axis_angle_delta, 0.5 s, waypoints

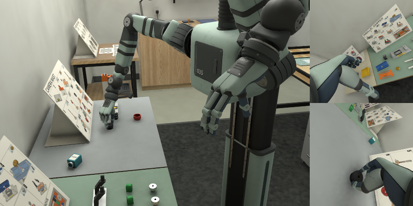R 339 -448 20, 0 0 -100, 82 58 0, 17, tips 13 19 104, 13 59 105, 5 37 56, -8 34 51. L 397 396 442, 0 0 -100, -100 0 0, 81, tips 13 10 103, 18 -89 104, 3 -89 105, -11 -90 102. Base. Camera 750 774 710, -43 -80 -42, -87 49 -3

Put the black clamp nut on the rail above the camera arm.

right position: -2.1 -1.2 6.4; rotation: 0.81 -0.08 0.58 0.2; gripper: 0.2; thumb: 0.1 1.1 -0.2; index: 0.1 -1.0 -0.2; middle: 0.0 0.0 -0.3; ring: 0.0 0.1 -0.3
left position: 0.0 0.0 0.0; rotation: -0.71 -0.71 0.00 0.1
base: 0.0 0.0 0.0
